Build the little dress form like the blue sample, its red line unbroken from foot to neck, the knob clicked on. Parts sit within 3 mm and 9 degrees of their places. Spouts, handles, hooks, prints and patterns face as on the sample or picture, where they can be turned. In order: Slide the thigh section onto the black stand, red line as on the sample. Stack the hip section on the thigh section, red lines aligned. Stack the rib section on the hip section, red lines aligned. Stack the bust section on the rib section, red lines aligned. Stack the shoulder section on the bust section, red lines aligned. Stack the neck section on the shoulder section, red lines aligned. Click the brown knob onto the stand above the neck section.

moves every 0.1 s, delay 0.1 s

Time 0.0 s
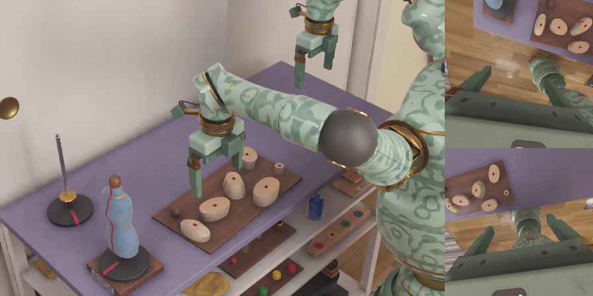C537 R557717611500600500566500575110e615666654 L498718514499600500566501575110e550655464

hold
R501497500 L501497500
R501491499e503490497 L501492499e503489501
R501484499e504481495 L501484499e504480501
R502477499e505476493 L502477499e503474501
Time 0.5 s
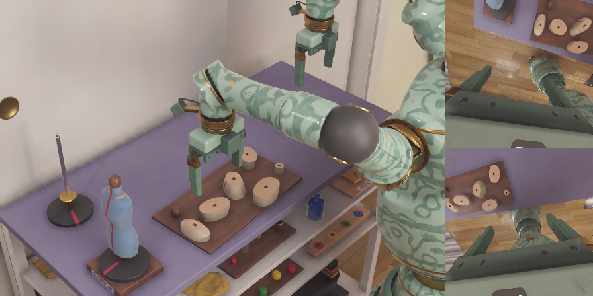C537 R557713611500600500566500575110e617662653 L498714514499600500566501575110e551651465

R502474499e506474493 L502473499e504473502
R500474500500500501500e505475493 L500474500e503474501
R500476500e504476493 L500476500500500501500e502476500
R500478500e503477494 L500478500e501477499
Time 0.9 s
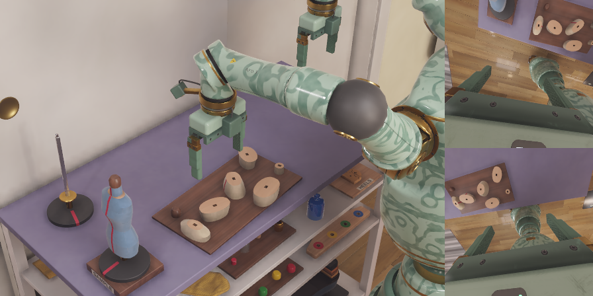C537 R557702611499600500566500575110e619651650 L498703514499600500566501575110e552640466

R501478500e503478494 L500479499e500477500
R501479500e503479495 L500479500e499478500
R500479500e502479495 L500479500e500478500
R500479500e502478494 L500479500e500478500
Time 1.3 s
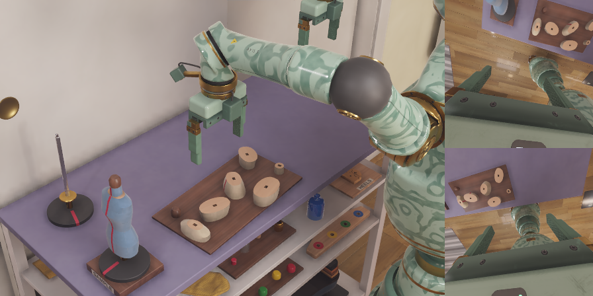C537 R557692611499600500566500575110e620642648 L498693514498600500566501575110e552630466

R500480500e502479495 L500479500e499479500
R500480500e502479495 L501480500e499479500
R500482501e501480496 L500481500e498480500
R500486501500500499500e500483498 L500486500500500499500e496482500
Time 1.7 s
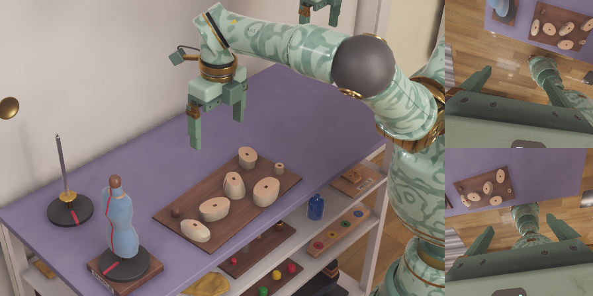C537 R557684611499600500566500575110e621633646 L498685514499600500566501575110e552621466

R500493501e499490499 L500493501e497489500
hold
hold
hold
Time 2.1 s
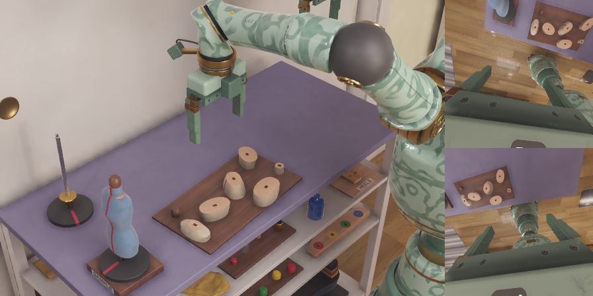C537 R557684611500600500566500575110e621630646 L498685514499600500566500575110e551619466

hold
hold
B499501497
B497504489
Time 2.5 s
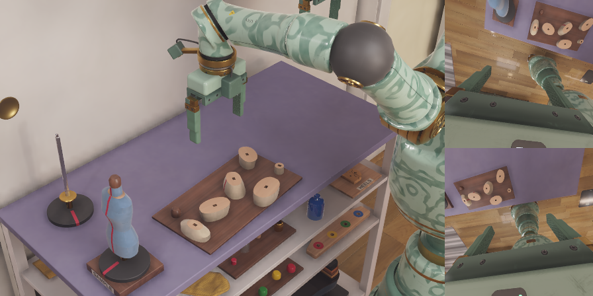C537 R557684611500600500566500575110e621630645 L498684515499600500567500575110e551619466

B495509478
B493514468
B491518459
B489521450
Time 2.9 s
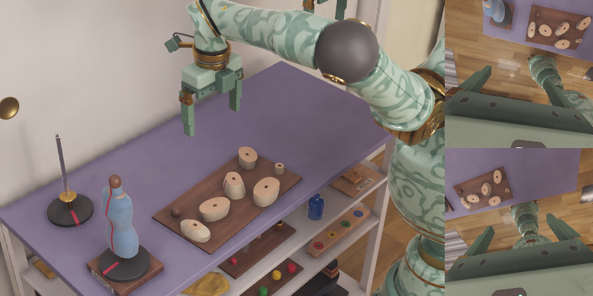C537 R562683612500600500572500569110e628630641 L494684521499600500573500569110e542619468

B487524441
B486527434
B485530428
B484532424
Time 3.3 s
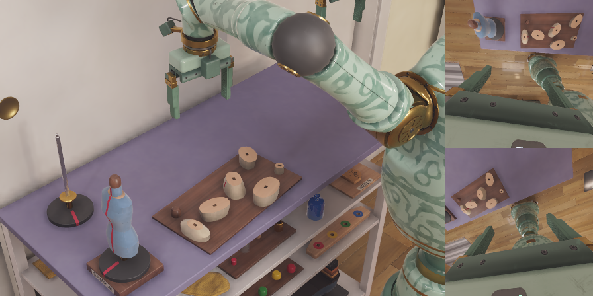C537 R572683613500600500584500554110e643630629 L489684536499600500584501554110e526619475

L499500499 B483534420
B483535418
B483535417
B483534418
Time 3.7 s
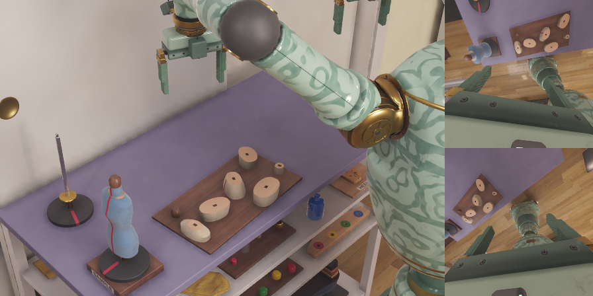C537 R586683611500600500595500530110e657630609 L485684559499600500596500529110e507619488

B483533420
B484532423
B485530428
R500500500 B486528434
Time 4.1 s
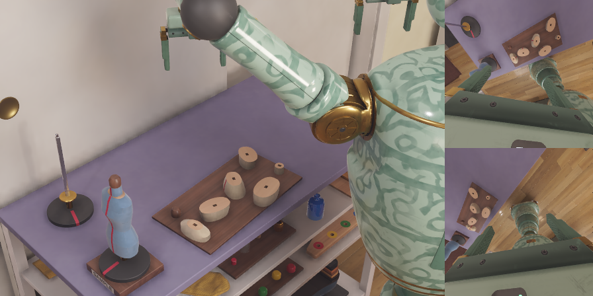C537 R597683606500600500600500508110e666630589 L487684578500600500600500507110e492619505

B487525441
B488521449
B490517458
B493514467
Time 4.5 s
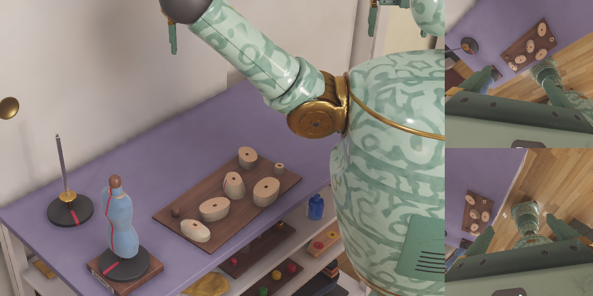C537 R602683602500600500600500495110e669630574 L490684588500600500600500494110e485619517

B495510477
B497505488
hold
hold
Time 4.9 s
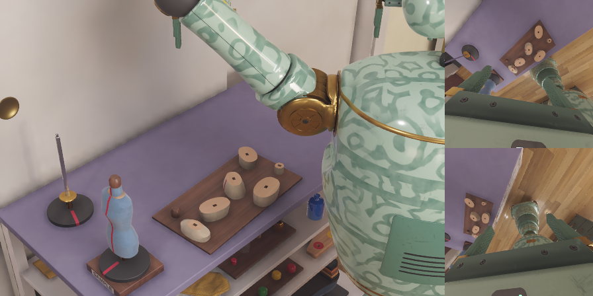C537 R604684601500600500600500491110e669630569 L491684592500600500599500490110e483619521

hold
hold
hold
hold
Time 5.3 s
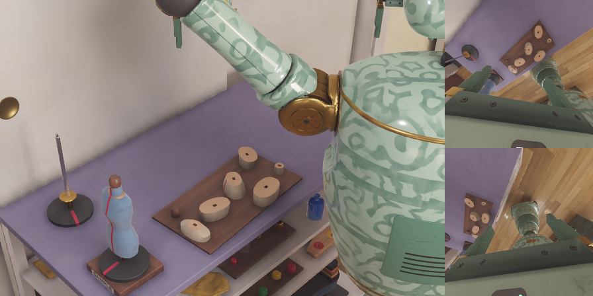C537 R604684601500600500600500491110e669630569 L491684592500600501599500490110e483619521

hold
R501502500501498500500 L503505499501501500500e492508498
R500504500502496500500 L507513499503502500495e485517496
R499508500503492500500 L512525498506504499500e481523494
R500511499504488500500 L517535496508506499492e481526492
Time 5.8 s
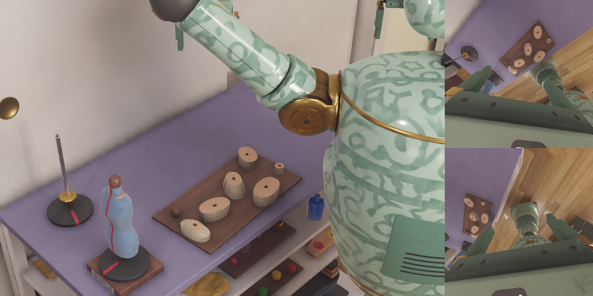C537 R604685601500600502600500495110e670631570 L493688592500600504599501488105e478625519

R501514500505487500500 L521543495509508498500
R501514500506486500500 L524547495510508498495
R500514500506486501500 L525549495511508497500
R499514500506486501500 L525549495511509497495
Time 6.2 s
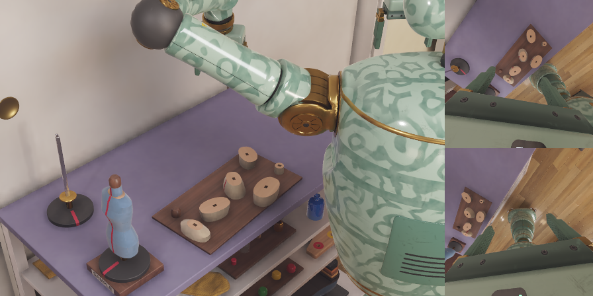C537 R604691601498599511598500518110e673633571 L503710590504598519597501476095e470637517

R500515500506486501500 L525549495511509497500
R500515500506486501500 L525548495511508496495
R500514500505486502500 L525548494511508496500
R500514500505486502500 L524548494511509496495
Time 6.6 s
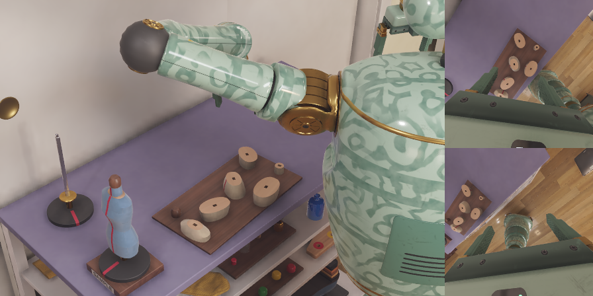C537 R604698602493598518593500537110e677637572 L513731589512594533594501465085e465649520

R500514500505485503500 L524549495510509496500
R500515500505485503500 L524549495510508495495
R500515500505486503500 L523549495510508495500
R500514500505486503500 L522548495509508496500
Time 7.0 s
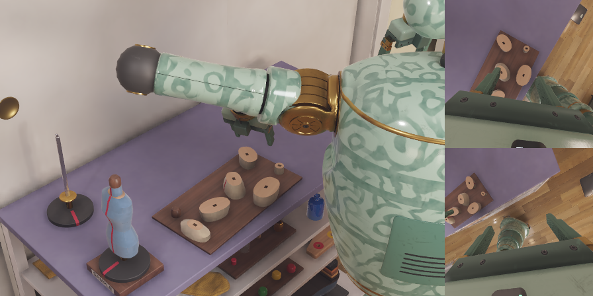C537 R604703602486596522584500554110e682641572 L522750587522588543589500454075e463666525

R499514500504486503500 L518546495508506497500
R500514500504486504500 L514542496506505497500
R500514500504487504500 L508531498504503498500
R500513500504488504500 L503519499502501499497
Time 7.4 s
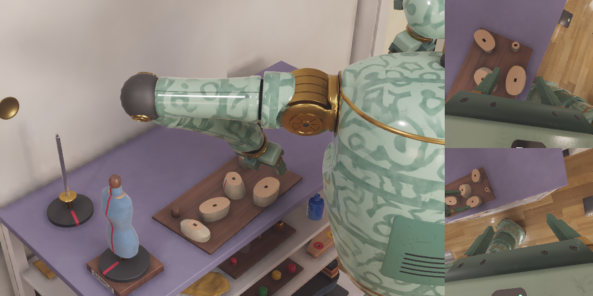C537 R604709602476594524571500570110e687647573 L530769585530582549585500447075e463682529

R499510499503490503500 L500508500
R500506499502494502500 L499503500
R500502500501497501500 L499500500500500501500
R500500500500499500500
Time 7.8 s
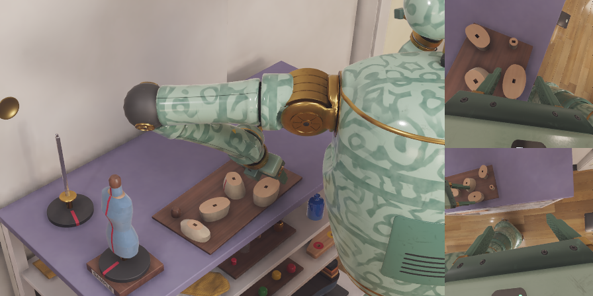C537 R603713602469592525561500579110e690650573 L530772585530581550585501447072e464684529

hold
R500500499
L500500500
L499506499
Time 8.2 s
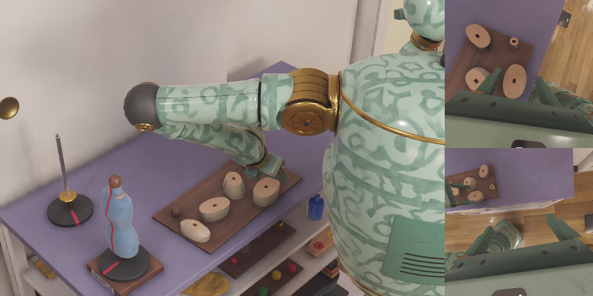C537 R603713602470592524561500579110e690650573 L530772585530581550585501447072e464684529

L497513499
L497522499
L498527499500500501500
L499524499
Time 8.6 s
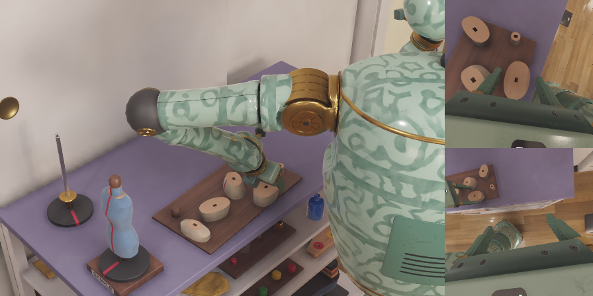C537 R603713602470592524561500579110e690650573 L529781585530582549584501446072e465690530

L500517500
L500509499
L500503499
hold
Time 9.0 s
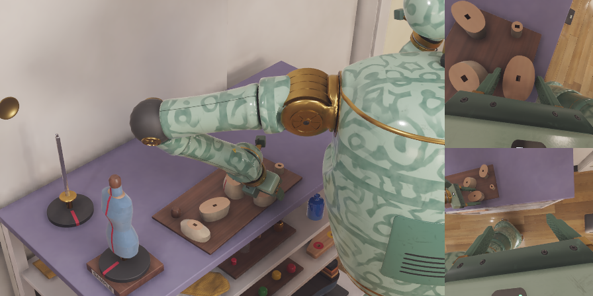C537 R603713602470592524561500579110e690650573 L529786585530582550585502447072e466693530

L500499500500500500460
L500499500500500500460
L500499500500500500460
L500499500500500500490
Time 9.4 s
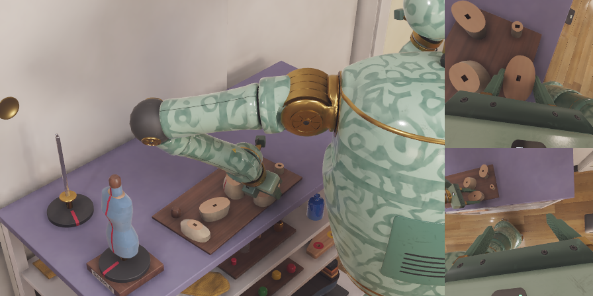C537 R603713602470592524561500579110e690650573 L529785585530582549585502447055e466693530

L500499500500500500490
L500500500500500500490
hold
hold
L500499499
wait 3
L500493500500500500508
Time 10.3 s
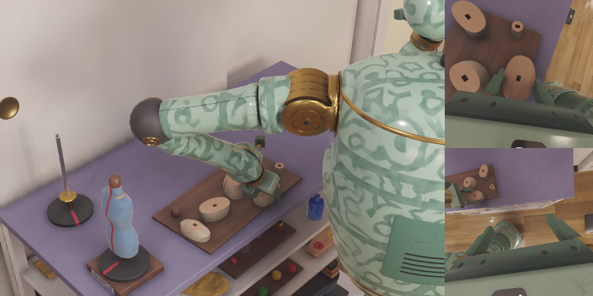C537 R603713602470592524561500579110e690650573 L529785585530582549585502447055e466693530

L500484500
L498471500500499500500
L495462500500497500508
L487463499500492500500
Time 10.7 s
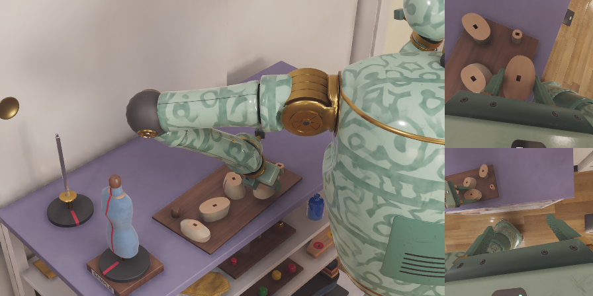C537 R603713602470592524561500579110e690650573 L528775585528582550586502448056e464684529

L479470498500487500500
L472478498500483500500
L468482498500481500500
L466484497500480500500
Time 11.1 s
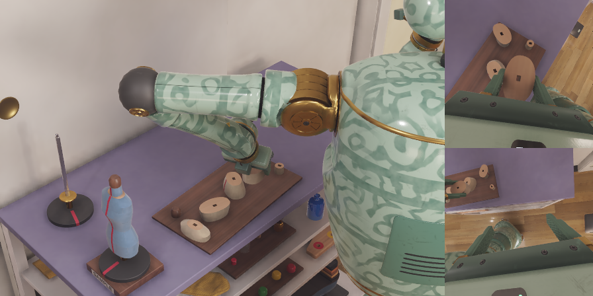C537 R603713602470592524561500579110e690650573 L517764584517582555595501469056e462670526

L466484497500480500500
L466485497500480500500e501478488
L466484497500480500500
L466484497500480500500
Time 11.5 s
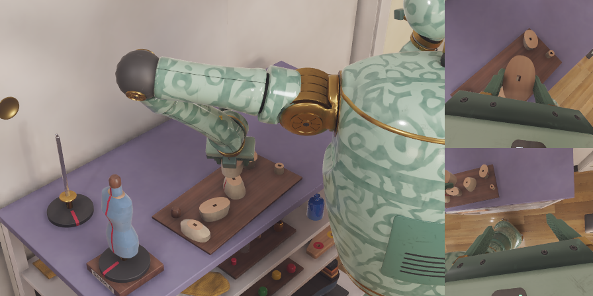C537 R603713602469592524561500579110e690650573 L502757583500582558600501498056e463660521

L467485497499480500500
L467484497499480501500
L466484497500480501500
L466484497500480500500
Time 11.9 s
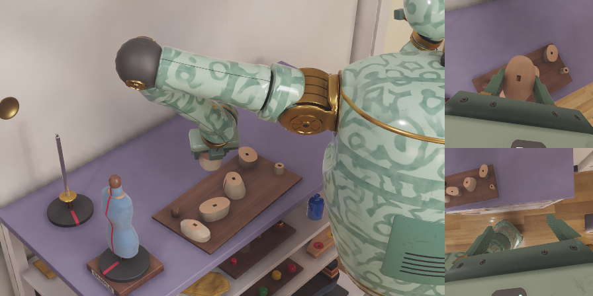C537 R603713602470592524561500579110e690650573 L488751581484582555596501527056e465651517

L466484496500480500500
L467484496500481500500
L466484496500481501500
L466484497500480501500
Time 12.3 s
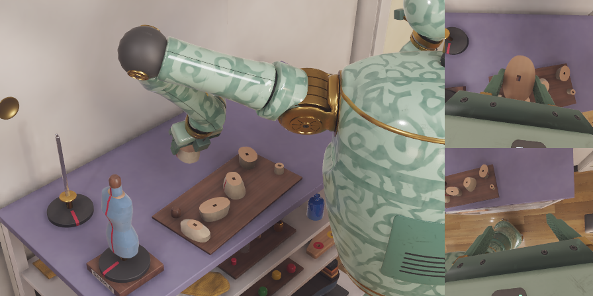C537 R603713602470592524561500579110e690650573 L472743579467582547583501556056e467643513

L467484496500480500500
L467484496500480500500
L467483496500480500500
L467483496500480501500
